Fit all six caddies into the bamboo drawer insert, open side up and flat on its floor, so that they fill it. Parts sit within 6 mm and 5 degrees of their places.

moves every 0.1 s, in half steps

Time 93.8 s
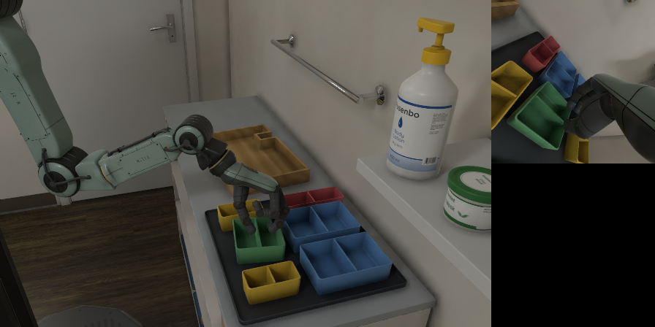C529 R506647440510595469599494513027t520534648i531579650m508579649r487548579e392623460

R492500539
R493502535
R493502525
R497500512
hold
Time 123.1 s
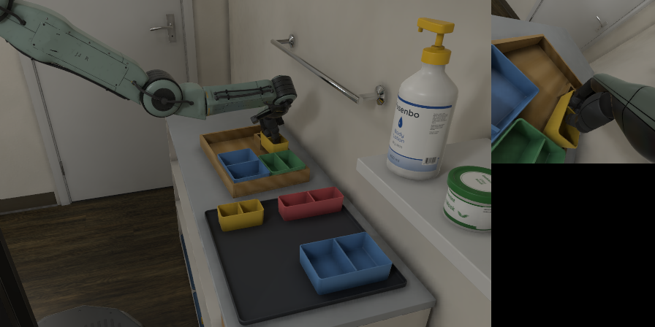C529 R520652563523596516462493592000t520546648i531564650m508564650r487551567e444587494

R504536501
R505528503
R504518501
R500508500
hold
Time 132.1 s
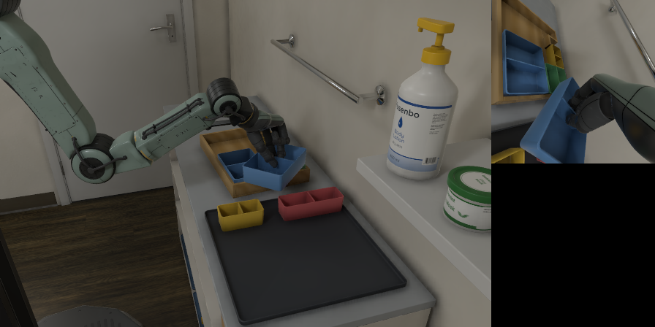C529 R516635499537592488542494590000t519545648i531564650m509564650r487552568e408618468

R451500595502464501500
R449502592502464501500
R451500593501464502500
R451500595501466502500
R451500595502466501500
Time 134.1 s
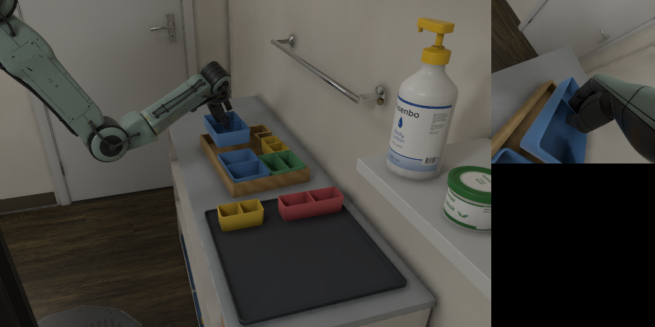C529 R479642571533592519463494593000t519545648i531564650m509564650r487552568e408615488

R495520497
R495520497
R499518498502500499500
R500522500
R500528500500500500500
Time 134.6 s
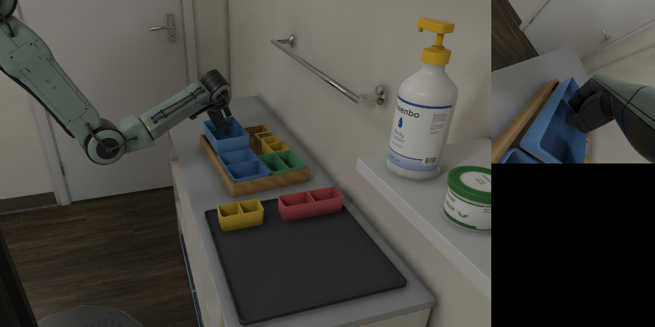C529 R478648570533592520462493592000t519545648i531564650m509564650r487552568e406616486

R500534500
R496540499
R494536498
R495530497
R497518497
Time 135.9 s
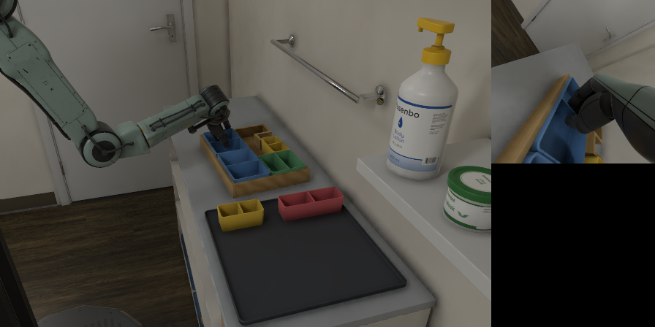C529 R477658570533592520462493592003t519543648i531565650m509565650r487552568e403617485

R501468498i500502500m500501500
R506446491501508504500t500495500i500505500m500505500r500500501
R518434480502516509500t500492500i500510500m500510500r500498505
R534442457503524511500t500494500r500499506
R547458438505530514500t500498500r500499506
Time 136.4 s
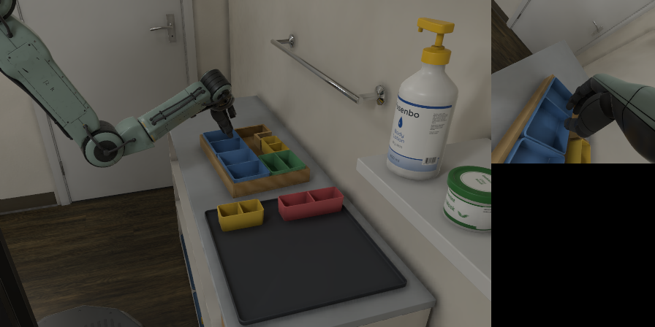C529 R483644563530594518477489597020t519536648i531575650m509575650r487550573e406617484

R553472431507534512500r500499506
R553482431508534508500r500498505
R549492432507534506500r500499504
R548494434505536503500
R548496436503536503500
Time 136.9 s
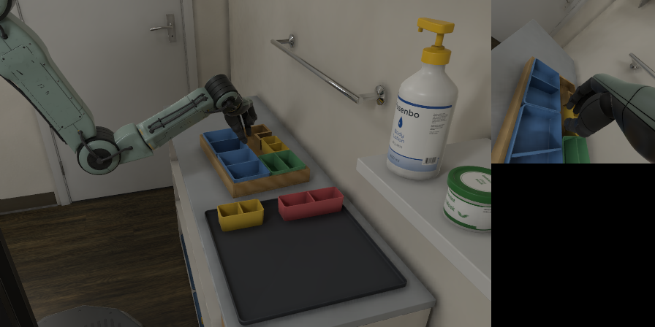C529 R497640544528595515511481598020t519537648i531575650m509576650r487549580e406618477

R547500438503536503500
R547500440505536503500
R547500440506536502500
R545500439504536501500
R545500439503536503500
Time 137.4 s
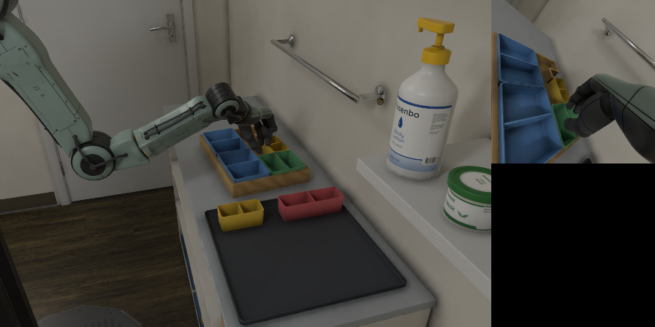C529 R510640526529595510544477587020t519537648i531575650m509576650r487549580e405619472

R545500439503536503500
R546500442502536501500
R547500440502536501500
R547500440501536502500
R547500438499536502500
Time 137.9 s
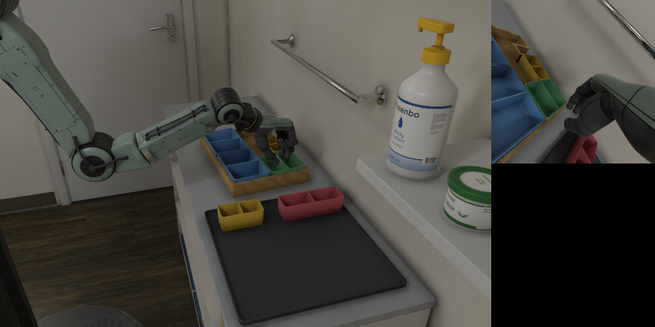C529 R523640509528596503572477566020t519537648i531575650m509576650r487549580e407618470

R549500438498536501500
R550504436493536502500
R549506438488536505500
R550508443486534507500
R547510446482530506500
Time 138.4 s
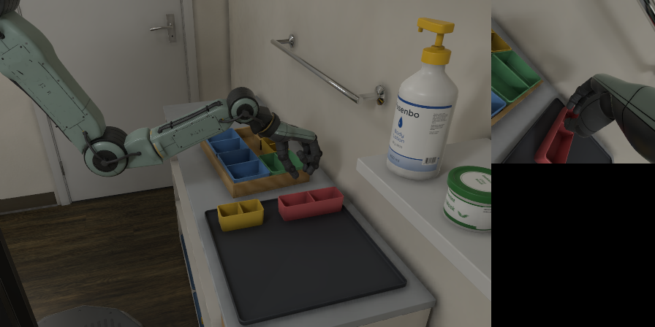C529 R536642491522597487590485540020t519537648i531575650m509576650r487549580e415615470

R538514456480524505500
R529518468482518506500
R517520482484512504500
R508520492491506504500
R502512499496502501500
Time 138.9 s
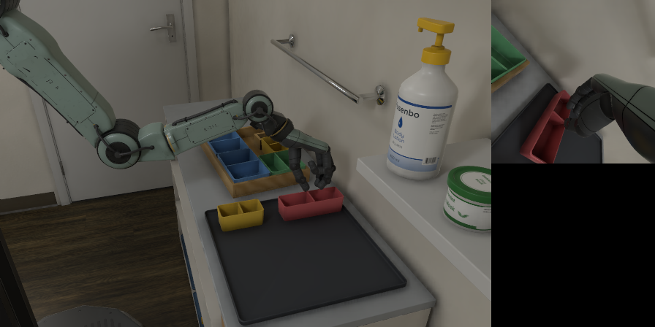C529 R542647483515595473595494529020t519537648i531575650m509576650r487549580e422610472

R500504500
hold
hold
R499512502
R500524500498502499500
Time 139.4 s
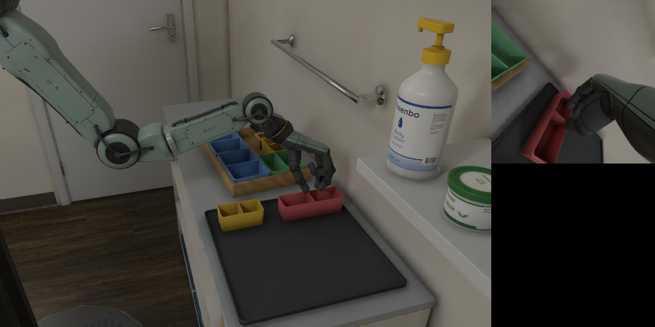C529 R542649483515595472595494529020t519537648i531575650m509576650r487549580e422611472

R498530499
R498532499
R500530500
R500528500
R500524500
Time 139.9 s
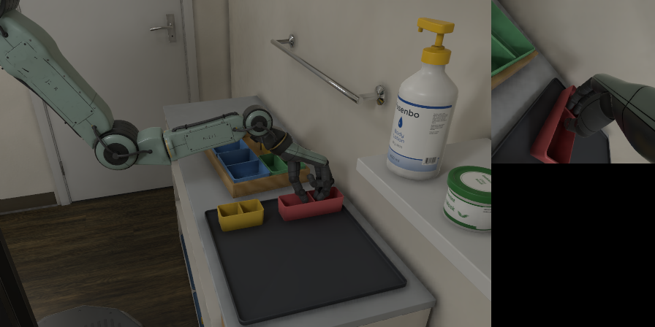C529 R541657483515595471596494528020t519537648i531575650m509576650r487549580e421611472

R500520500
R500510500
hold
hold
Rt500501500i500498500m500498500
Rt500504500i500494500m500494500
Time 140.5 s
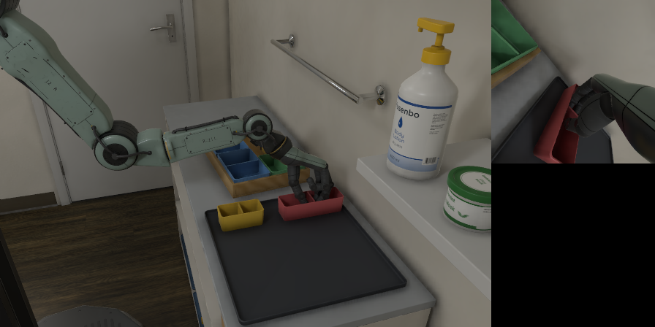C529 R541659483515595471596494528018t519537648i531575650m509575650r487549580e421612472

hold
Rt500504501i500494500m500494500
Rt500504501i500494500m500494500
Rt500505500i500494500m500494500
Rt500507499i500494499m500494499
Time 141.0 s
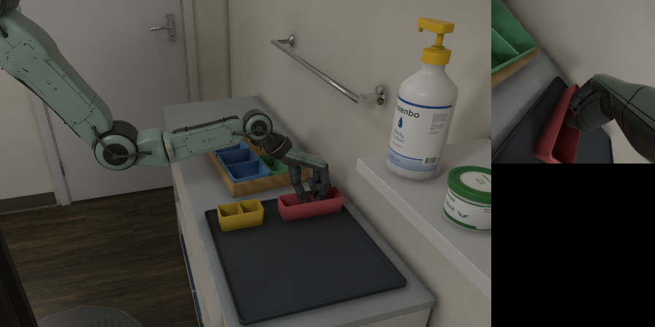C529 R541659483515595471596494528004t519543649i531566651m509566650r487549580e421612472

Rt500507499m500499499
Rt501504499m499498499
Rt501509497i499496498m499495498r500500498
Rt501513495i498493497m499493496r500500496
hold
R500496500t501513496m499493497r500500496
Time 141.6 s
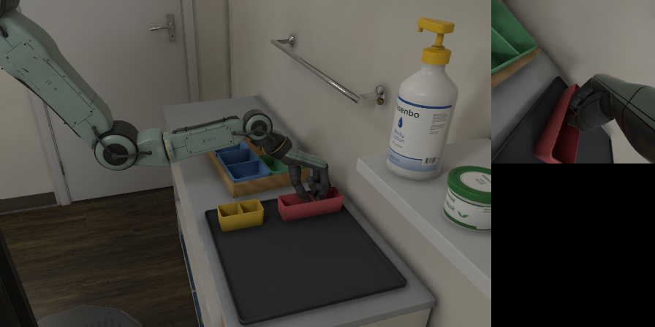C529 R541659483515595471596494528000t519546649i531564650m508564649r487549576e421612472

R500484500r500500497
R500466500t501509497i499495498m500495498r500500497
R500450500i499495499r500501497
R499438504499498502500t501510497r500501497
R494430517499490502500t501512496i499494498m499494497r500501497
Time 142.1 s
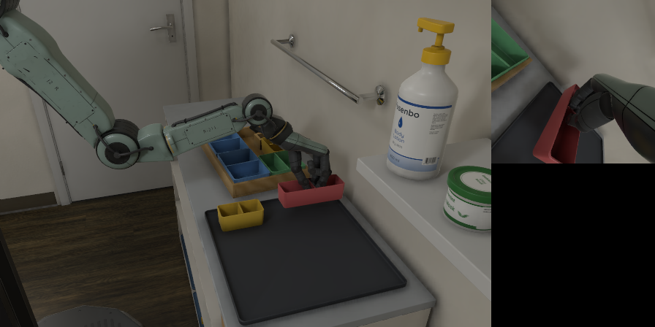C529 R541647484515595471595494530000t519545649i531564650m509564650r487550571e422611472

R485432533500478500500t501513496r500501497
R475450549500470500500t501514495i498494497
R467470562499466502500r500501498
R466484566499464502500r500501499
R469490564499464502500i499493498
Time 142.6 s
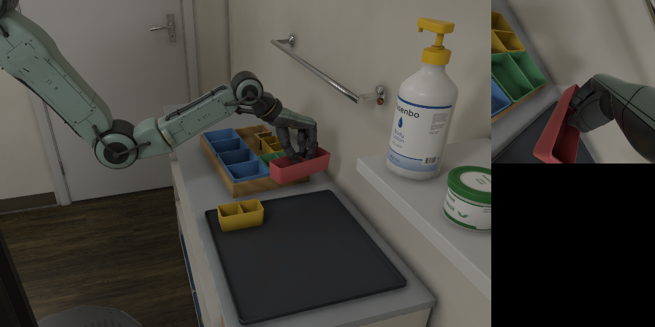C529 R534637499523594476582494557000t519546648i530564650m508564650r487551568e420612474

R471494563502464501500
R470496560502464501500
R470500558501464502500
R473500557501464502500
R473500557502462501500
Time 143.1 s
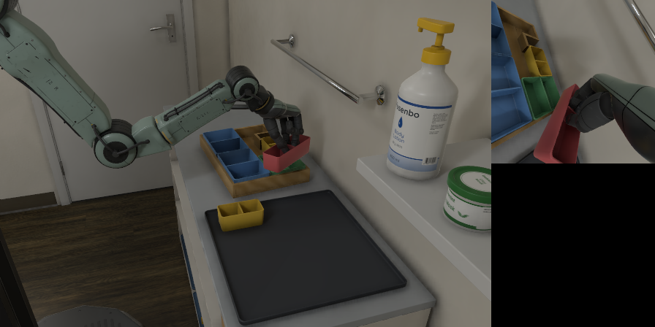C529 R527636516529595486558494582000t519545648i531563650m508564650r487551568e418612476

R471500555500462500500
R471502555499464502500
R473500555501464502500
R475500556502464501500
R475500556502464501500
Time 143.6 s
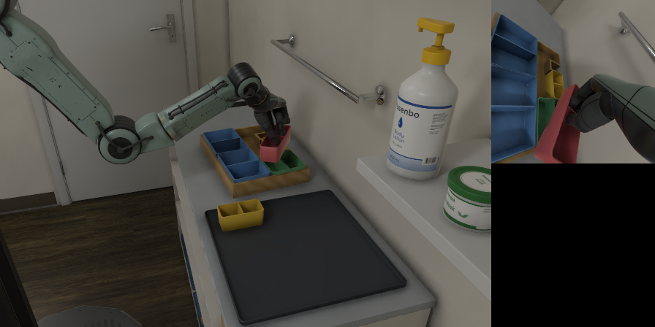C529 R519636532533595497526494596000t519545648i531563650m508564650r487551568e420611479

R473500555502464501500
R473502555499464502500
R473502557499464502500
R472502561502464501500
R469506562502464501500
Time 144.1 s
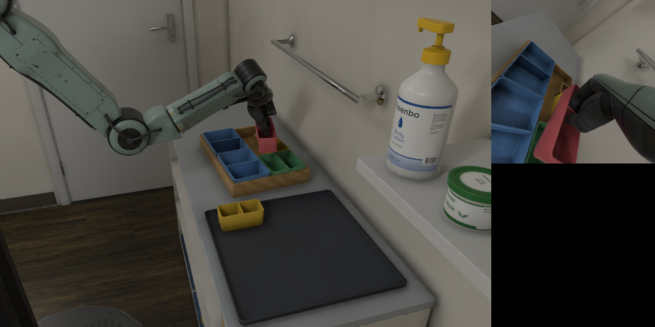C529 R512636547532595507494495600000t519545648i531563650m508564650r487551568e424608484

R471506563502466501500
R471510563499468502500
R475514558499470502500
R478518544502478501500
R487520528502486501500
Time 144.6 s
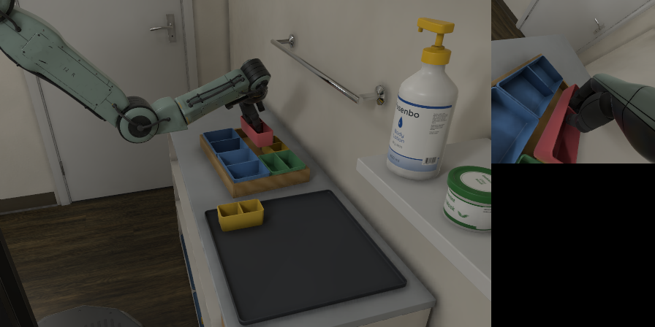C529 R505641564528595516465494594000t519545648i531563650m508564650r487551568e428603491

R493516513
R499508504500498500500
R500504500
hold
hold
hold
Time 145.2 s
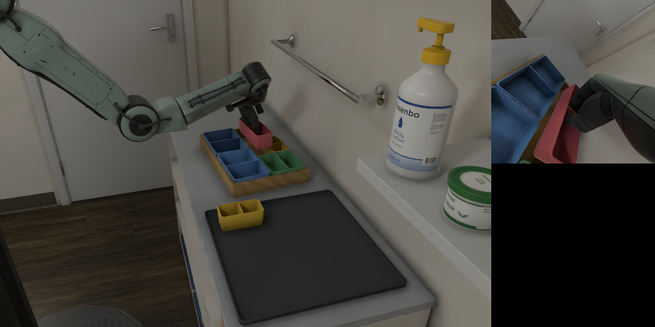C529 R504643565527595517463494593000t519545648i531563650m508564650r487551568e428602492

R501506498503500503500
R501512496507500506500
R501516496505500505500
R501518498
R499522502
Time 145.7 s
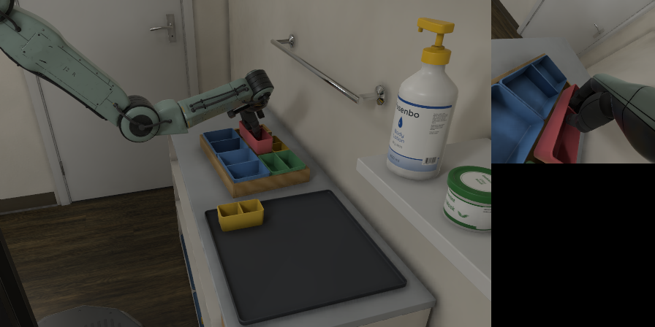C529 R504647565524595520464490593000t519545648i531563650m508564650r487551568e429602491

R499528502
R500536500
R501540496
R502536494
R501528496
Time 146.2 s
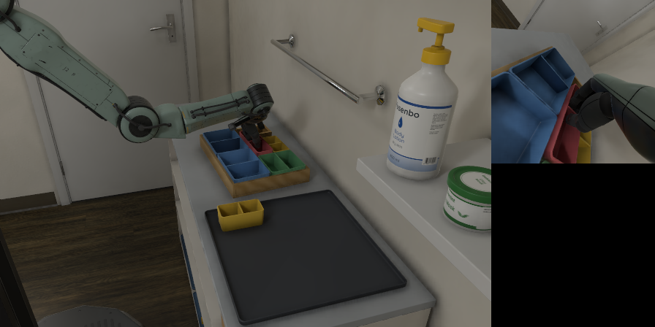C529 R505656564524595520463490593000t519545648i531563650m508564650r487551568e429603490

R501518498
R501508498
R500502500t502513496i498493497
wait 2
Rt501507498i499496499m500497499
R500498500t500501500i501500500m500500501
Rt500499500i500501500m500501500
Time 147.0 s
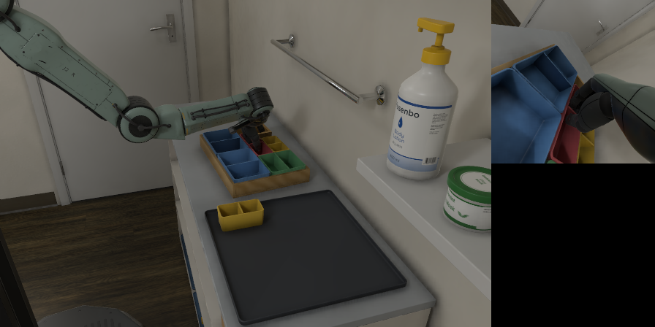C529 R505659564524595520463490593000t519545649i531564650m508565650r487551568e429603490

R500496500
R500484500t500499499i499501500m500501499
R499468498500502500500i500501500m500501500
R499448489503508503500t500496500i500505500m500505500r500500501
R498438477505516505500t500492500i500510500m500509500r500498505
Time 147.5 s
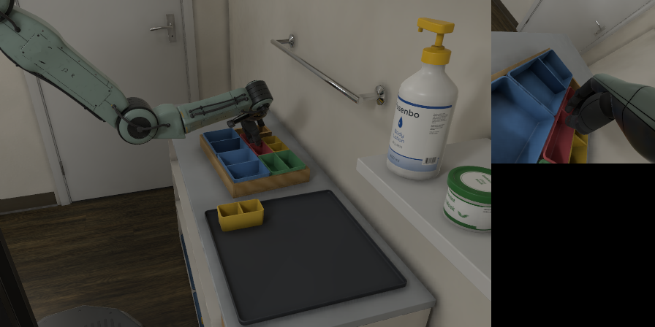C529 R505652563524595520466489593005t519542648i531566650m508567650r487551568e428604489

R494444451507526506500t500494501r500499506
R491460430509532506500i500506500m500505500r500499506
R489474423509534506500t501500500r500499506
R493484424508536508500r500499505
R492492426506536508500r500499504
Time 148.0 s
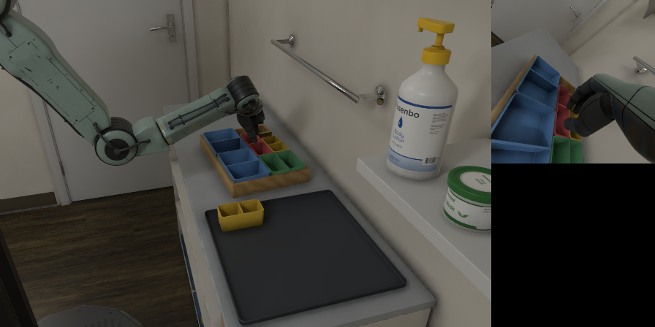C529 R503641548525595520492481598020t519537649i531575650m508575650r487549576e416613478

R491496430506536508500
R491498432507536506500
R493498432507536506500
R493500432506534508500
R492502434506534508500
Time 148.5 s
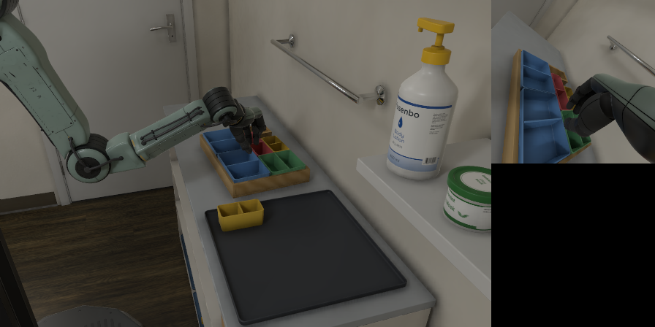C529 R500640526525595518530474592019t520537649i531575650m508575650r487549579e402620470

R492502434506536508500
R492500434507536506500
R492500434505534505500
R492500434504534507500
R494502434506534510500
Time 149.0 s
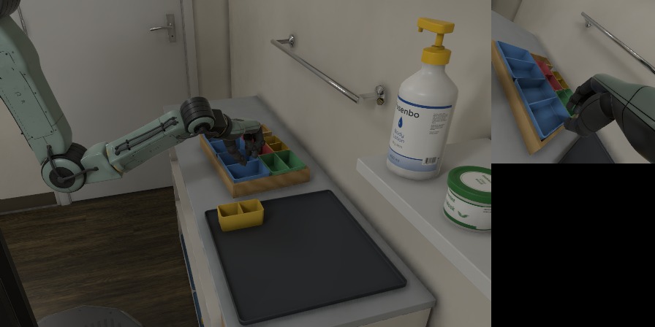C529 R498640508524596516561472574019t520537649i531575650m508575650r487549579e389623465

R494504434506536510500
R493502432506534510500
R491502430505532512500
R493504430507532514500
R495508431508532517500
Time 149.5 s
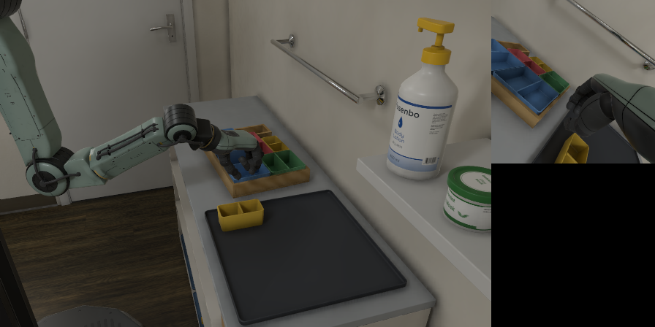C529 R495641488519597517584476549019t520537649i531575650m508575650r487549579e382624463

R497510431509528521500
R496512435510524523500
R498514446510518523500
R498518458509514521500
R500520475504510516500
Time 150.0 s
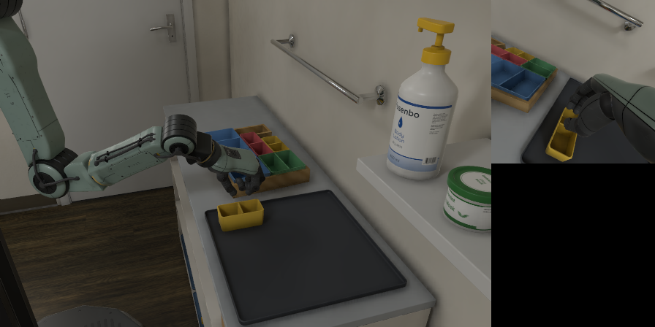C529 R494644472503597525596490527019t520537649i531575650m508575650r487549579e386624461

R501520488502504509500
R499512496
hold
R500500500
hold
R500502500
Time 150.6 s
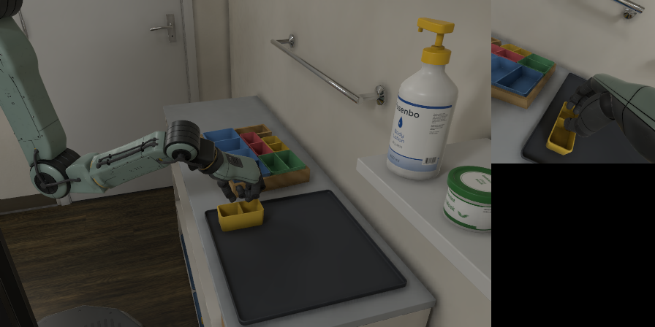C529 R494647471500597526596493526019t520537649i531575650m508575650r487549579e387624460

R500512500
R499522502
R499528502499500502500
R500532500
R502530501
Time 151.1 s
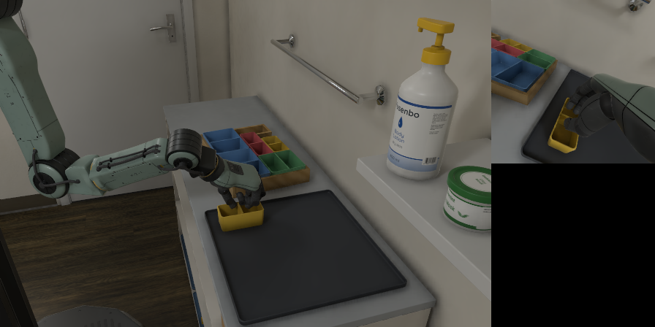C529 R494653471499597526596494526019t520537649i531575650m508575650r487549579e385624461

R500528500
R500524500
R500520500
R500510500
hold
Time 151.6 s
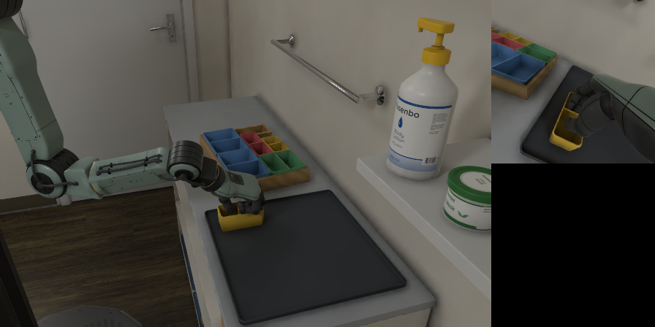C529 R494659471499597526597494526019t520537649i531575650m508575650r487549579e384624461

hold
Rt500503500i500496500m500496500
Rt500505500i500494500m500495500
Ri500494500m500495500
Rt500504500i500494500m500495500
Rt500504500i500494500m500495500
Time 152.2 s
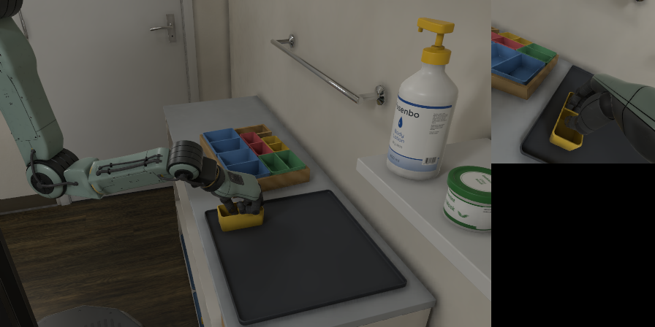C529 R494659471499597525597494526008t520542649i531569650m508569650r487549579e384624461

Rt500504500i500494500m500495500
Rt500504500i500495500m500494500
Rt499500500i500498499m500498500
Rt500505498i499496498m500498498
Rt501510496i498495497m499497497r500500497
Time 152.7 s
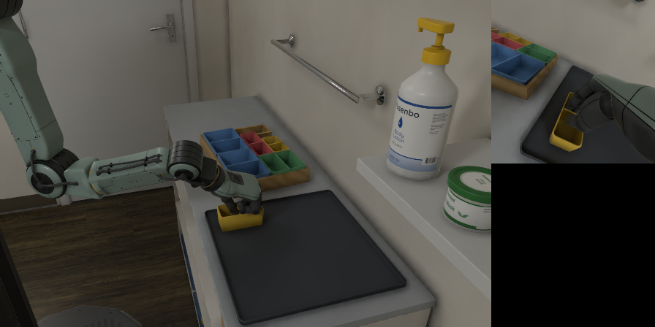C529 R494659471499597525597494526002t520544649i531564650m508565651r487549579e384624461

Rt501514496i498494498m499495497
Rr500500496
R500490500t502512496r500500497
R500474500i499493497r500500497
R500458500r500500497
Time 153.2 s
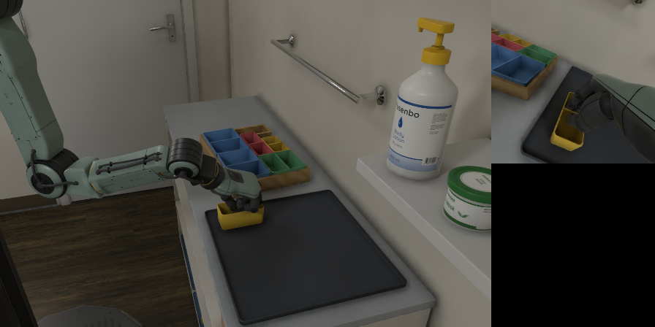C529 R494657471499597525597494526000t520546648i531564650m508565650r487549574e384624461

R500444500r500501497
R501432511
R504426532i498494498r500501497
R505438559
R505460584500498500500r500501497
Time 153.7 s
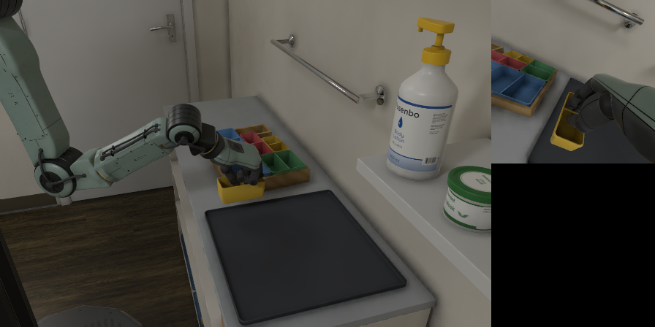C529 R494641476499597525597494525000t520546648i531563650m508565650r487550570e390623461

R505478600
R504486604500498500500
R506492605r500501499
R506496603502496501500
R504498602
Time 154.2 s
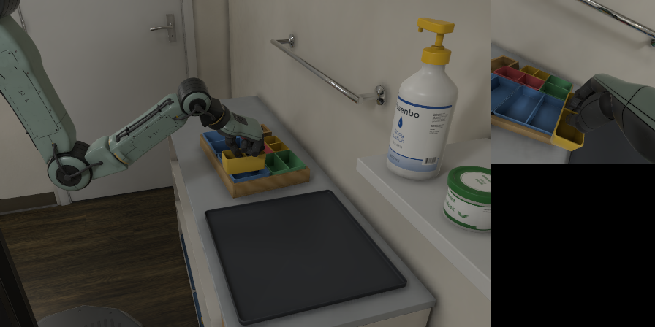C529 R496636506498597525596495528000t520546648i531564650m508565650r487551567e394622467

R504500604
R506500605502498499500
R506500605501496498500
R506498605
R506498603502498501500
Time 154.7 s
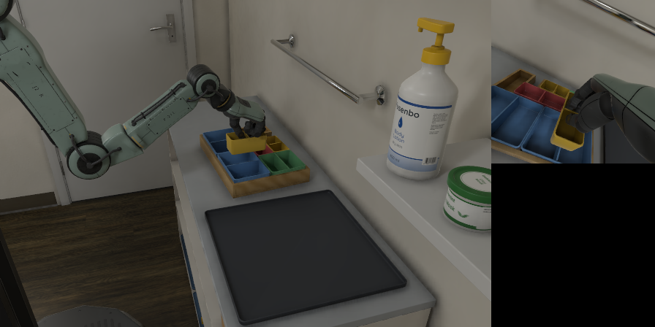C529 R498636536498597524595495530000t520546648i531564650m508565650r487551567e400620477

R504500602502496501500
R504500602
R506500603
R506500605502498499500
R506502605
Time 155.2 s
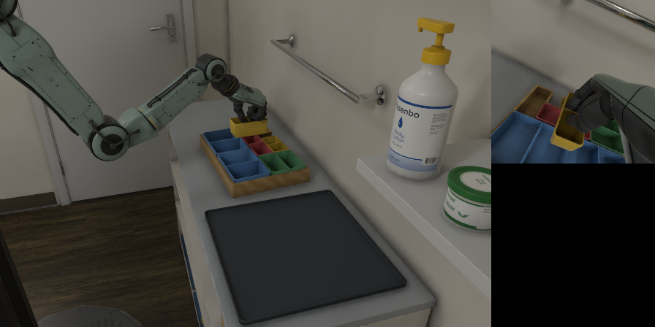C529 R499636565497597525595495532000t520546648i531564650m508565650r487551567e408614490

R506504603501498498500
R506508597
R506514590502498501500
R504518571
R504522547
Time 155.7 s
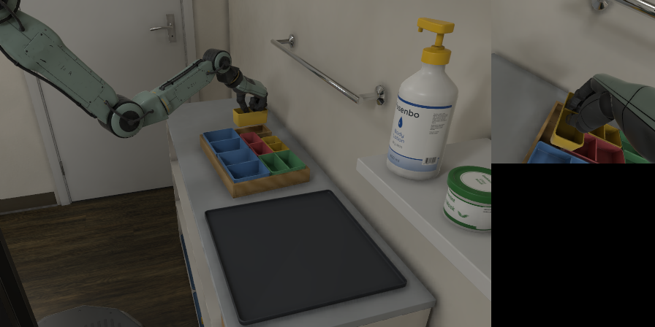C529 R500639591496597525594496534000t520546648i531564650m508565650r487551567e415605505

R504520526
R502514507
R502506499
R501504498
hold
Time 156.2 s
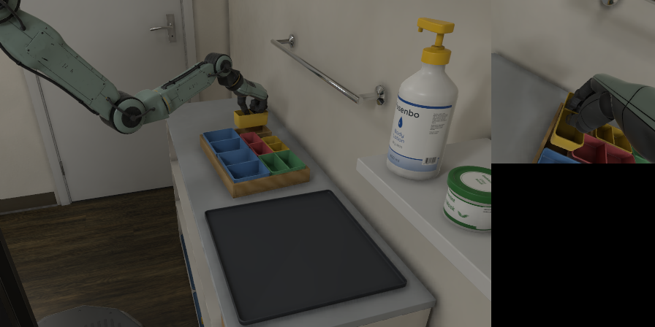C529 R501643594496597525594495534000t520546648i531564650m508565650r487551567e415604507

hold
hold
R499506498501504496500
R497514497503506495500
R496518499503504497500
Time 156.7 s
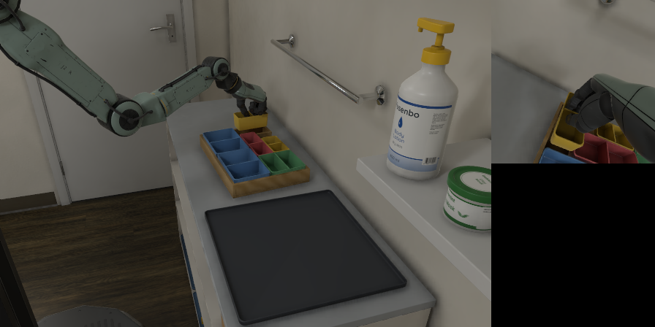C529 R500645594499596527595492531000t520546648i531564650m508565650r487551567e413606506

R498518499501502498500
R500524500
R500530500
R500536500
R501540498
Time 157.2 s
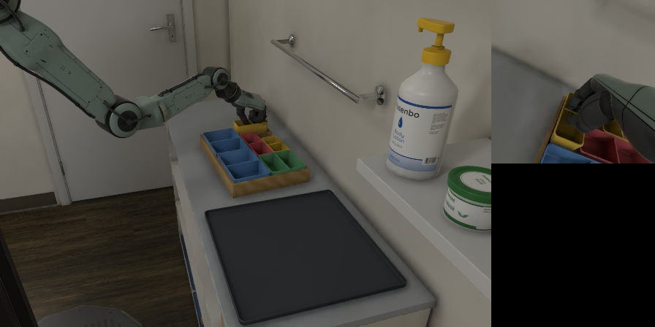C529 R500652594500596527595492531000t520546648i531564650m508565650r487551567e412606505

R501536498
R500528500
R500518500
R500510500
hold
